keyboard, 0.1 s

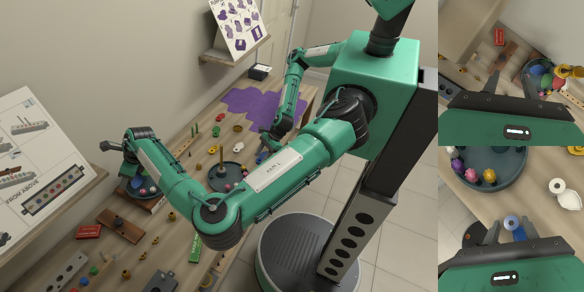R 199 942 945, -45 87 -20, -42 0 91, 50. L -323 719 620, -42 91 3, 8 0 100, 51. Base. Camera 975, 0 67 74, 100 0 0

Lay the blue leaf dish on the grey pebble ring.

R> f5 s1
